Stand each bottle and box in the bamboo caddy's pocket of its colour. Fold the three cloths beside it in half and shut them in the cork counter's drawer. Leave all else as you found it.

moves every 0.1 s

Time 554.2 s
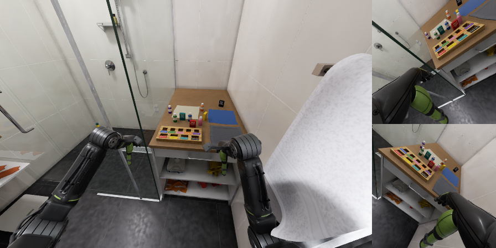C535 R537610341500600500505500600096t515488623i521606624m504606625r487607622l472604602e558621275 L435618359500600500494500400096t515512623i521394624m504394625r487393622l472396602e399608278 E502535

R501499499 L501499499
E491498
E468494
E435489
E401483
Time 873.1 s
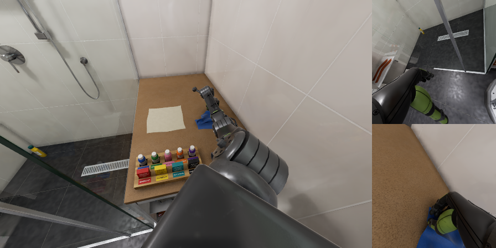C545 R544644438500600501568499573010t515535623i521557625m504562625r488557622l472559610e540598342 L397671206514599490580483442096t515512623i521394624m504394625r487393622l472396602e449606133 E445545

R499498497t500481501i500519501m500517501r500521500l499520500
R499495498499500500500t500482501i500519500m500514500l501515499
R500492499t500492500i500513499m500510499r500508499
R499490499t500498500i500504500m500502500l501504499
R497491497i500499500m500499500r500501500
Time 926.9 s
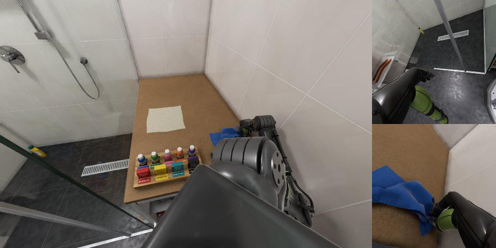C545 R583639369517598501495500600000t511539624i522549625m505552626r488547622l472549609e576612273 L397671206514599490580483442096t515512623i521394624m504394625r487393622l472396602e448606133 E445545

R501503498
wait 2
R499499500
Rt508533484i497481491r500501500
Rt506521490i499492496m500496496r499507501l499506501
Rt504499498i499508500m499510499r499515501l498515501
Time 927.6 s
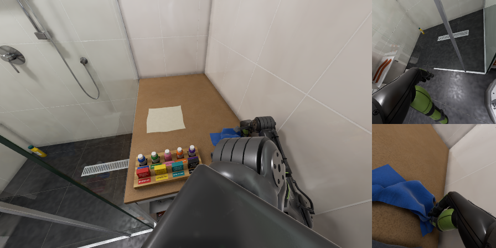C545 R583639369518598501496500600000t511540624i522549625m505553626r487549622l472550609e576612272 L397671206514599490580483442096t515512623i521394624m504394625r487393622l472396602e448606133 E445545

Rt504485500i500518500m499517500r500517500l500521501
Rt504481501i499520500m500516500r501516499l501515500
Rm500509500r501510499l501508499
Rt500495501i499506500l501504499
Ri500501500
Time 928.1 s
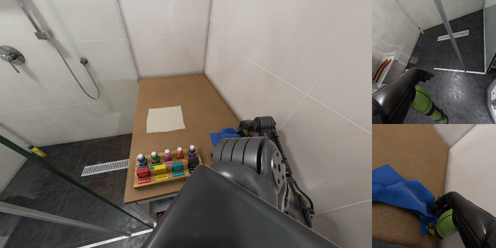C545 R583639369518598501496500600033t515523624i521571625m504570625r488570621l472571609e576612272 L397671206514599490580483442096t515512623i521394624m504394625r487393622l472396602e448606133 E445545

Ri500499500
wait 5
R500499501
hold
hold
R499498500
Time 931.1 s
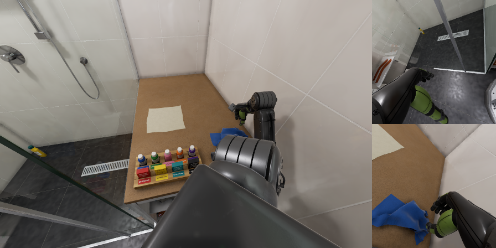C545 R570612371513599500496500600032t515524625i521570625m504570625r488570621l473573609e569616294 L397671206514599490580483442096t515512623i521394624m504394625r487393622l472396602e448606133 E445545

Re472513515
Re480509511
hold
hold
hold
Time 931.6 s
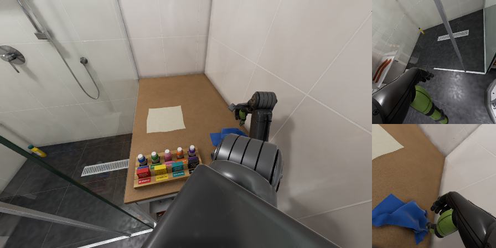C545 R570612371514599500497500600032t515524625i521570625m504570625r488570621l473573609e561620299 L397671206514599490580483442096t515512623i521394624m504394625r487393622l472396602e449606133 E445545

R498499501
R497499502 B500500499
R496499503 B499501497
R495499504500499500500 B499502496
R494499504 B499502495
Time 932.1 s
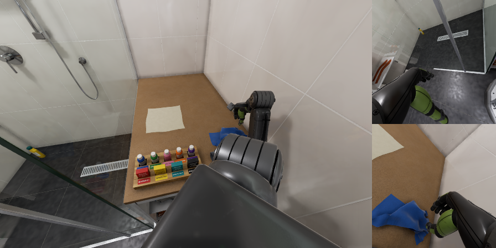C545 R568612372514599500496501600032t515524625i521570625m504570625r488570621l473573609e561619300 L397671206514599490580483442096t515512623i521394624m504394625r487393622l472396602e449606133 E445545

R493499505500498500500 B498503494
R491499507 B498503492
R490499508501498500500 B498503491
R489499510501498500500 B498504491
R488500511500498500500 B497505490
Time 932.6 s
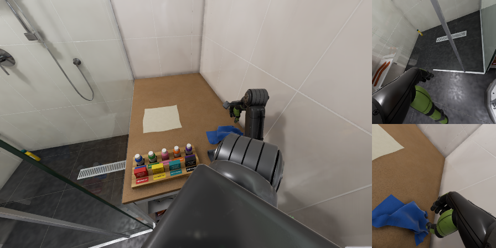C545 R564612377514599501492500600032t515524625i521570625m504570625r488570621l473573609e560619303 L397671206514599490580483442096t515512623i521394624m504394625r487393622l472396602e449606133 E445545

R487499510500498500500 B497505488
R486499510500497500500 B496505486
R484499512500497500500 B496506486
R483499514500497500500 B496506485
R482499514500497500500 B496507484
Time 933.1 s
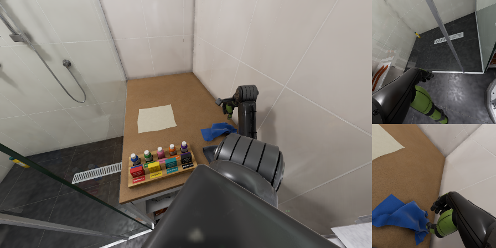C545 R556612384514599501487500599032t515524625i521570625m504570625r488570621l473573609e559617309 L397671206514599490580483442096t515512623i521394624m504394625r487393622l472396602e449606133 E445545

R481499514500497500500 B496507483
R480500514500496500500 B496507482
R478499515501496500500 B495507482
R477499516500496500500 B495508481
R477499515500496500500 B495509480
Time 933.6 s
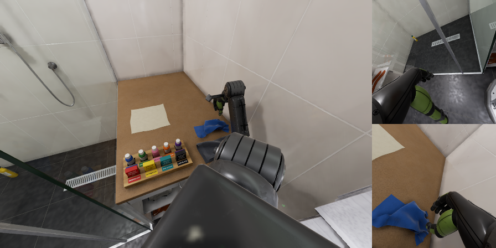C545 R545612393514599502480501598032t515524625i521570625m504570625r488570621l473573609e556615316 L397671206514599490580483442096t515512623i521394624m504394625r487393622l472396602e449606133 E445545

R476499515501496500500 B495509479
R474499515501496500500 B495509478
R473499516500496500500 B494509478
R473500516500495500500 B494509478
R473499515500495501500 B494509477
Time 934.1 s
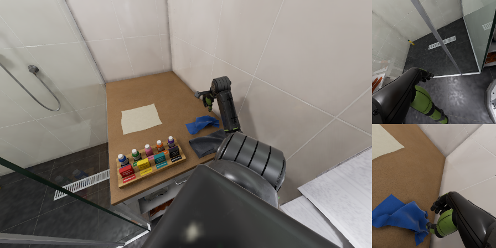C545 R531612402514599503471501596032t515524625i521570625m504570625r488570621l473573609e552612324 L397671206514599490580483442096t515512623i521394624m504394625r487393622l472396602e450606133 E445545

R472499515500495501500 B494510476
R471499515501495500500 B494510476
R469499514501495500500 B494510476
R469499513500495500500 B494510476
R469499513500495501500 B494510476
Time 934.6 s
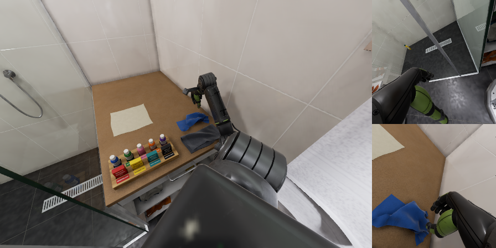C545 R515612410513599504463501593032t515524625i521570625m504570625r488570621l473573609e546608332 L397671206514599490580483442096t515512623i521394624m504394625r487393622l472396602e450606133 E445545

R469499513500495501500 B494510476
R469499512501495500500 B494510475
R469499511501495500500 B494510475
R468499511500495501500 B494510475
R468499510500495500500 B494510476
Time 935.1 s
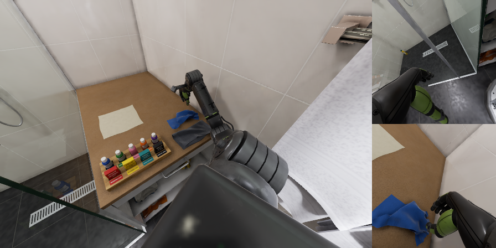C545 R498612417512599505454501589032t515524625i521570625m504570625r488570621l473573609e537603339 L397671206514599490580483442096t515512623i521394624m504394625r487393622l472396602e450606133 E445545

R469499510501495500500 B494510476
R469499509501496501500 B494510476
R469499508500496501500 B494510477
R470499507500495500500 B494510477
R470499506500495500500 B494509477
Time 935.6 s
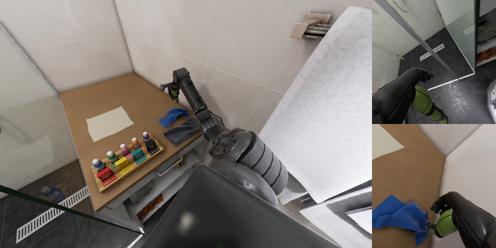C545 R481612423512599507446501584032t515524625i521570625m504570625r488570621l473573609e526599344 L397671206514599490580483442096t515512623i521394624m504394625r487393622l472396602e450606133 E445545

R471499505500496500500 B494509478
R472499506501496501500 B495509479
R472498505501496501500 B495509479
R473498504500496500500 B495508479
R474499504500496500500 B495508480
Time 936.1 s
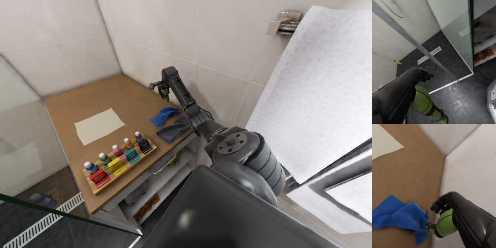C545 R465612426512599507440501580032t515524625i521570625m504570625r488570621l473573609e514593347 L397671206514599490580483442096t515512623i521394624m504394625r487393622l472396602e450606133 E445545

R476499503501496501500 B495508482
R477499502501496500500 B495507483
R478498501500497500500 B496507483
R479498502500497500500 B496507483
R480499501500497500500 B496506485
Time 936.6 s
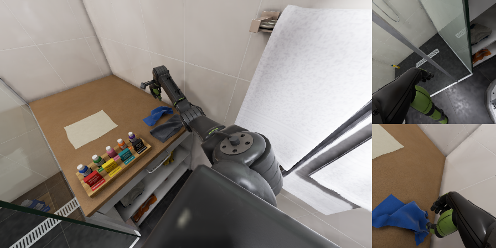C545 R453612428511599508435501576032t515524625i521570625m504570625r488570621l473573609e505587348 L397671206514599490580483442096t515512623i521394624m504394625r487393622l472396602e450606133 E445545

R481499501501497501500 B496505486
R484498501501497501500 B497505487
R485498500500498500500 B497505488
R485499500500498500500 B497505489
R487499500500498500500 B498504490
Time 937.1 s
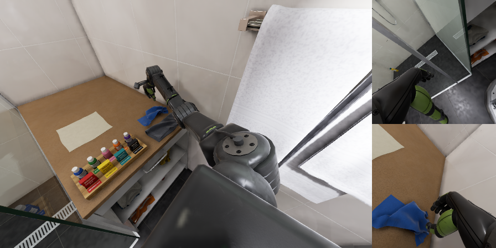C545 R444612429510599509431501573032t515524625i521570625m504570625r488570621l473573609e498582348 L397671206514599490580483442096t515512623i521394624m504394625r487393622l472396602e449606133 E445545

R490498499500498500500 B498504491
R491498500 B498503493
R493499500500499500500 B498502494
R494498499 B499502495
R496499499501499501500 B499502496
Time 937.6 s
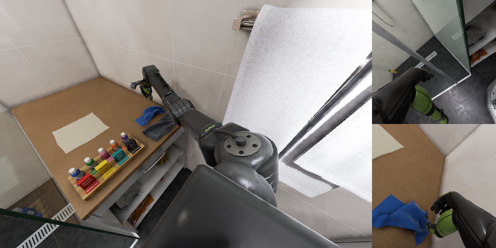C545 R439612429510599509430501571032t515524625i521570625m504570625r488570621l473573609e494578348 L397671206514599490580483442096t515512623i521394624m504394625r487393622l472396602e449605133 E445545

R497499499 B499501497
R499499499
R500498500
hold
hold
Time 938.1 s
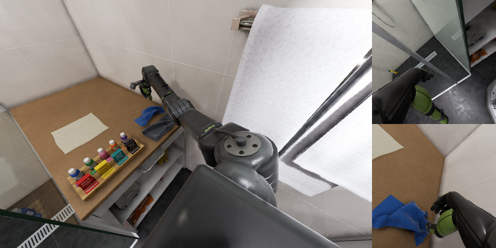C545 R438612429510599510429500571032t515524625i521570625m504570625r488570621l473573609e494577347 L397671206514599490580483442096t515512623i521394624m504394625r487393622l472396602e449605133 E445545

R501499499
hold
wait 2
E508501
E532505
E564511
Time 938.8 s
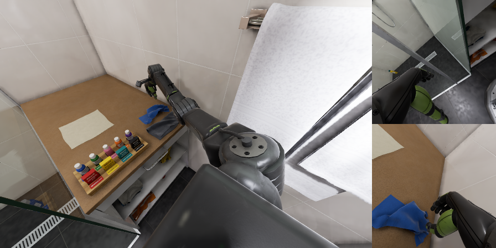C545 R452612433510599509434500575032t515524625i521570625m504570625r488570621l473573609e502577347 L396671213513599489575483436096t515512623i521394624m504394625r487393622l472396602e442605136 E449546

E590515
E598517
E585514
E555509
hold
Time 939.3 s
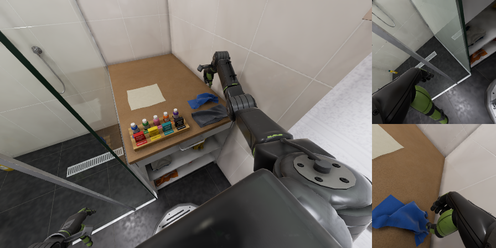C549 R540611434513599504472500596032t515524625i521570625m504570625r488570621l473573609e550576336 L397670258507599484542483411096t515512623i521394624m504394625r487393622l472396602e407604169 E474550

hold
hold
hold
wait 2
R497500489502499502500t500495500i500505500m500505500r500506500l500505500 L508496505502500501500t500495501i500505501m500506500r500506500l500504502
R494500478505498503500 L516492511503501501500t500489501i500512501m500512500r500512500l500509505
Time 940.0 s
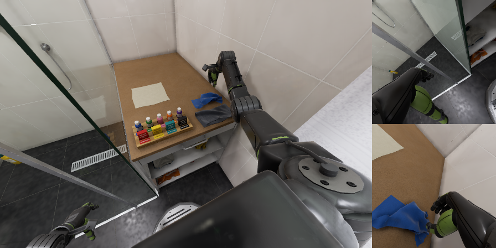C550 R543611431512599505473498596034t515523625i521571625m504572625r488572621l473574609e553580333 L399669261506599485540484410096t515511623i521396625m504395625r487395622l472397603e407605171 E475550

R492502468507498505500r500504500 L524488516504502502500t500488501i500514501m500512500r500512500
R490502462508497507500 L529486520505502502500t500487500i500511500m500512500r500512500l501506503
R489502458508496507500 L531485522506502502500t500488500i500511500m500512500r500512500l501509503
R489502456508496507500 L532484523506502502500t500488500i500511500m500512500r500512500l501510502
R488503456508497507500 L532484523506502503500t500488500i500511500m500512500r500512500l500512501
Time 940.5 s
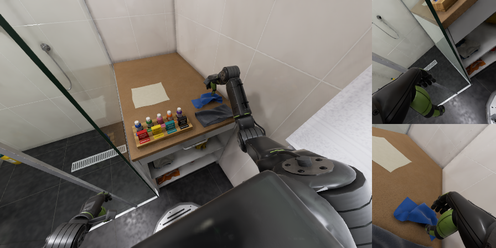C550 R537612412501598521469480593041t515519625i521575625m504575625r488576621l473577609e562604316 L414662272502600495537494407059t515491624i521417626m504416625r488416622l473412609e415613176 E475550

R488503457509497507500 L532485523506502503500t500489500i500511500m500512500r500511500l500512500
R488503457509496508500 L532485522506502502500t500498500i500502500m500501500r500506500l500507500
R488503457509496507500 L531485522506502502500t501488498i500507499m500503499r500504500l500505500
R489505457509497507500 L529484522506502502500t500497500i500502500m500503500
R491507457509497507500 L527483521505503501500i500503500m500502500
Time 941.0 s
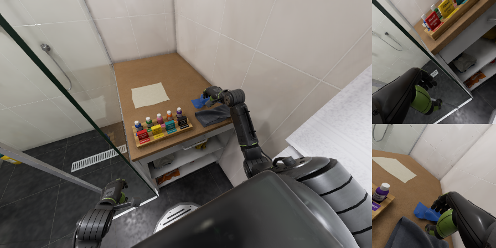C550 R530614390487592538467460586041t515519625i521575625m504575625r488576621l473577609e567620291 L431654285498600506534506406035t516477624i521428625m504426625r488426622l473424609e428622185 E475550

R494510458509497506500e501519446 L523481518502503501500t500489498i500508499m500505500
R495513459509498504500e500515442 L520480517500503500500t500501500i500499500m500501500
R496515459509499504500 L518480517500503499500i500498500
R497515459510499504500 L517479517500503500500
R498515459510499505500e510496438 L517479517499503500500e496506534
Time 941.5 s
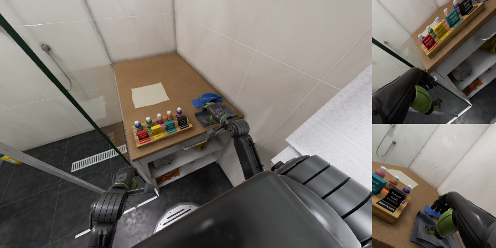C550 R527621368478582554469442575041t515519625i521575625m504575625r488576621l473578609e567627259 L442643295497600508529508405035t515478624i521428625m504428625r488427622l473425609e434628200 E475550

R498515459509499505500e518488442 L518479517499503499500e483503538
R496516459509499504500e518483446 L517480517500503499500e484501539
R496516460510499504500e515481450 L516479517500503500500e489500539
R497518464510499505500e515479459 L515478519500503500500e488496543
R497521469510499505500 L513478521500503500500e485492545
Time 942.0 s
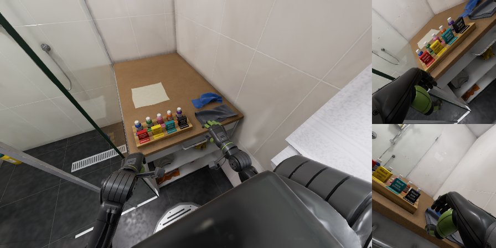C549 R525630347471568567473427562041t515519625i521575625m504575625r488576621l473578609e575617230 L452632305498600507523508403036t515479624i521428625m504428625r488427622l473425609e427628223 E475550

R496527477512499506500 L508476525502502500500e492492542
R496533484514499507500 L504474528504500500500e502493537
R496536490514500507500 L502474530504500501500
R496537492515500507500e499509520 L501473532505500501500e498487536
R495537493515500507500 L500472533505500501500e484480539
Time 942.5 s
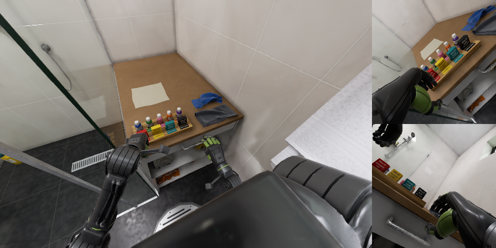C550 R522647338464545582482411541041t515519625i521575625m504575625r488576621l473578609e579616231 L455618320497599514522514403036t515479624i521428625m504428625r488427622l473425609e426623244 E475550

R495536494514500506500 L499473531505500501500e475474539
R496529495511500505500 L498478525504500501500e477475531
R497520496508500504500 L498485517503500500500e483481520
R499511497 L499491508e491490509
R500503499501500500500 Le497497502
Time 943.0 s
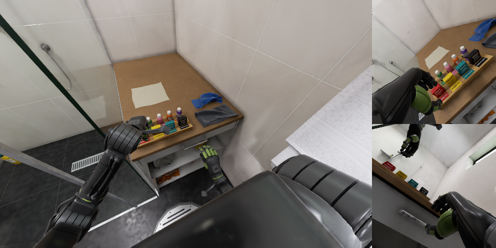C550 R521661336461526588490403524041t515519625i521575625m504575625r488576621l473578609e572623241 L455608332495598519521520404036t515479624i521428625m504428625r488427622l473425609e417612258 E475550

R500499499 L500499499501500500500
hold
hold
hold
L499499499
R500499499 L498500498
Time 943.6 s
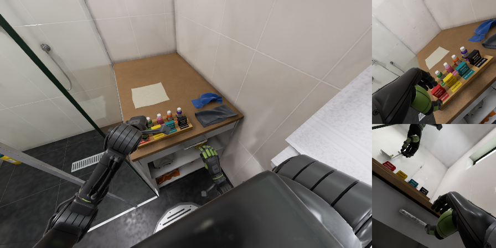C550 R521661336461526588490403524041t515519625i521575625m504575625r488576621l473578609e571623241 L455608332495598520521521404036t515479624i521428625m504428625r488427622l473425609e417612258 E475550

hold
hold
hold
R499500500
R498501501
R497501503
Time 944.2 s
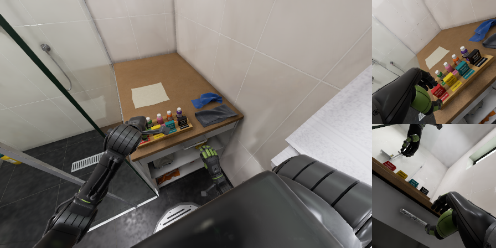C550 R520661336461526588490403524041t515519625i521575625m504575625r488576621l473578609e571623241 L455608332495598520521521404036t515479624i521428625m504428625r488427622l473425609e417612258 E475550

R496501504
R496501504
R497501504
R497502503
R496502503
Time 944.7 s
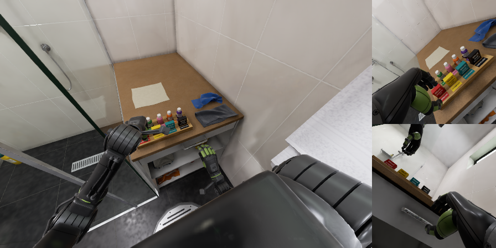C550 R519663339461526588490403524041t515519625i521575625m504575625r488576621l473578609e569624244 L455608332495598520521521404036t515479624i521428625m504428625r488427622l473425609e417612258 E475550

R496501504
R497501504
R497502503500499500500
R497501503
R497501504
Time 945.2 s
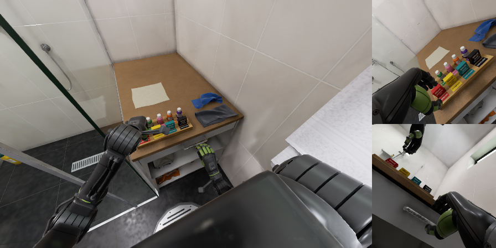C550 R517664341461526588489403524041t515519625i521575625m504575625r488576621l473578609e568625246 L455608332495598520521521404036t515479624i521428625m504428625r488427622l473425609e417612258 E475550

R497501504
R497501504
R497501504
R497501503
R497501503
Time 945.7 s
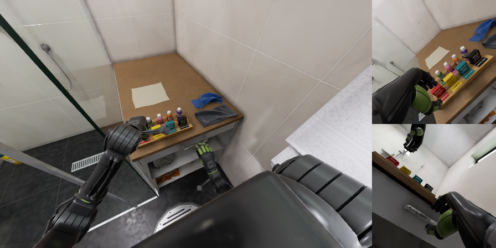C550 R516665344460526588490403524041t515519625i521575625m504575625r488576621l473578609e566626249 L455608332495598520521521404036t515479624i521428625m504428625r488427622l473425609e417612258 E475550

R497501504
R497501504
R497501504
R497500504
R497500503
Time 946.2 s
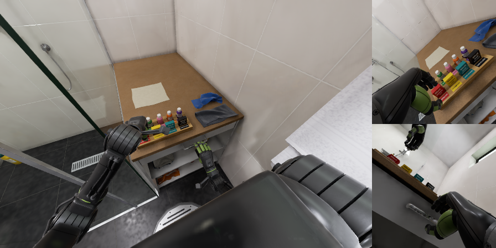C550 R514666346460526588490403524041t515519625i521575625m504575625r488576621l473578609e564627252 L455608332495598520521521404036t515479624i521428625m504428625r488427622l473425609e417612258 E475550

R497501503
R497501504
R497501504
R497501504
R497500504
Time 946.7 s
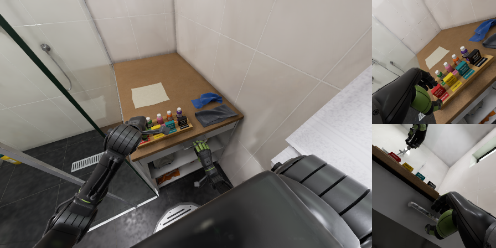C550 R513667349460526588490403524041t515519625i521575625m504575625r488576621l473578609e562628254 L455608332495598520521521404036t515479624i521428625m504428625r488427622l473425609e417612258 E475550

R497500504
R497501504
R497500504
R497500504
R497500504
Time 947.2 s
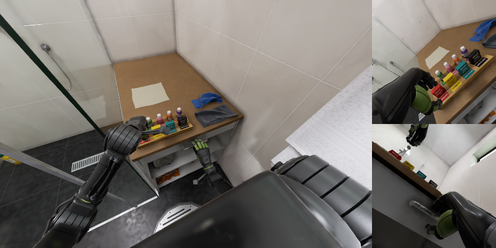C550 R511668351460526588490403524041t515519625i521575625m504575625r488576621l473578609e561628257 L455608332495598520521521404036t515479624i521428625m504428625r488427622l473425609e417612258 E475550

R498500504
R498500502
hold
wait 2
Rt500507500i500495500m500495500r500495500l500495500
hold
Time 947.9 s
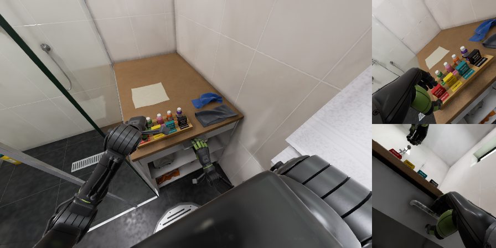C550 R511668352460526588490403524039t515520625i521574625m504574625r488574621l473576609e560628258 L455608332495598520521521404036t515479624i521428625m504428625r488427622l473425609e417612258 E475550

Rt500507500i500495500m500495500r500495500l500495500
Rt500506500i500495500m500495500r500495500l500495500
Rt500505500i500495500m500495500r500495500l500495500
Rt500505500i500495500m500495500r500495500l500495500
Rt500505500i500495500m500495500r500495500l500495500
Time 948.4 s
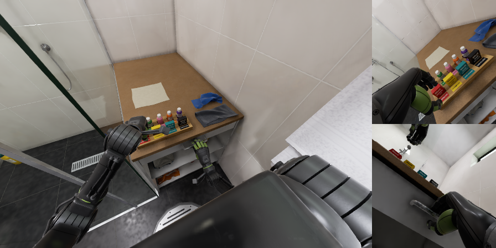C550 R511668352460526588490403524020t515530625i521565625m504566625r488566621l472568609e560628258 L455608332495598520521521404036t515479624i521428625m504428625r488427622l473425609e417612258 E475550

Rt500505500i500495500m500495500r500495500l500495500
Rt500505500i500495500m500495500r500495500l500495500
Rt500505500i500495500m500494500r500495500l500495500
Rt500505500i500494500m500494500r500495500l500495500
Rt500506500i500494500m500494500r500495500l500495500
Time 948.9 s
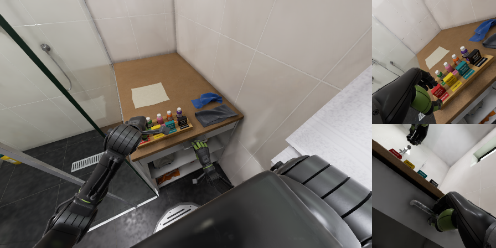C550 R511668352460526588490403524005t516538625i521557626m504557626r488558622l472560609e560628258 L455608332495598520521521404036t515479624i521428625m504428625r488427622l473425609e417612258 E475550

Rt499506500i500494500m500494500r500495500l501500500
Rt500505498i500497499m500498499r500494500l501499500
Rt501516494i499492497m500497498r500494500l501498500
Rt503527486i499486493m501495496r500496498l500498499
Rt504532482i499483491m501493496r501494497l500497499
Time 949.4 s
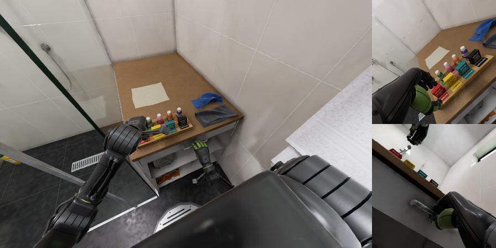C550 R511668352461526588489403524000t515543624i521553625m504551624r487552622l472559610e560628258 L455608332495598520521521404036t515479624i521428625m504428625r488427622l473425609e417612257 E475550

Rt504531483
Rr501496498l501498500
Ri503483493l501497499
hold
R502497497
R502497496l501498500
R503498493
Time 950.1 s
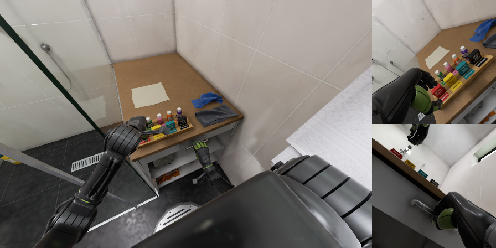C550 R511668352460526588489404524000t514544623i517553625m505549623r488551621l472560609e560628258 L455608332495598520521521404036t515479624i521428625m504428625r488427622l473425609e417612257 E475550

R505497490
R506497487l501497499
R508497483
R511497477
R513497472
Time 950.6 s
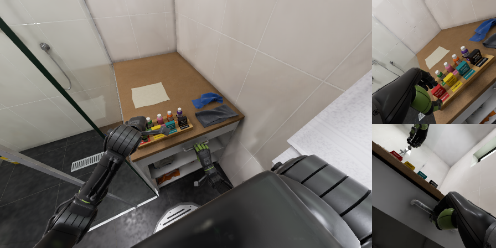C550 R513668347460526588489404524000t514544623i517553625m505550623r488552621l472560609e563628253 L455608331496598520521521404036t515479624i521428625m504428625r488427622l473425609e417612256 E475550

R513497472
R511497476r500497499
R510497478
R511497478
R512497476r501496498
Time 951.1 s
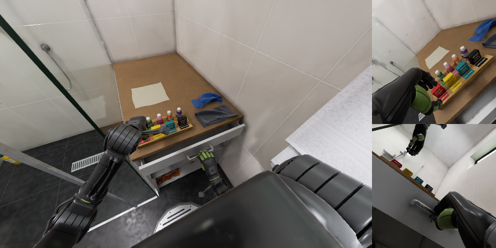C550 R518668335460526588489404524000t514544623i517553625m505549623r487551621l472560609e567625245 L455608332496598520521521404036t515479624i521428625m504428625r488427622l473425609e417612257 E475550

R512497475
R512497475
R512497475
R511497476r500497499
R511497476
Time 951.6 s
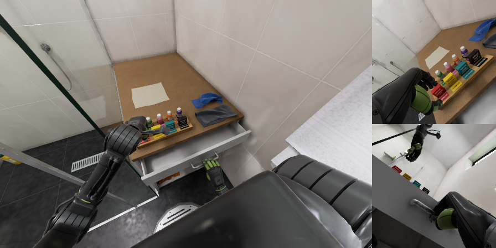C550 R524668323460526588489404524000t514544623i517553625m505549623r488551621l472560609e571622236 L455608332495598520521521404036t515479624i521428625m504428625r488427622l473425609e417612258 E475550

R512497476
R512497475r501496498
R512497475
R512497476
R511497476
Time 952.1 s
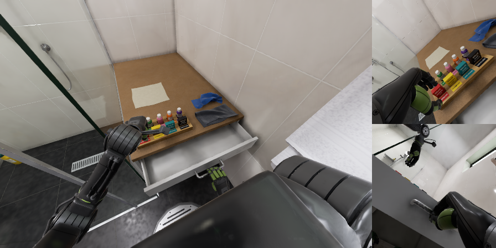C550 R529668310460526588489404524000t515544623i517553625m505549623r488551621l472560609e574618230 L455608332495598520521521404036t515479624i521428625m504428625r488427622l473425609e417612258 E475550

R511497476
R511497478
R509497481
R507497486
R505497490
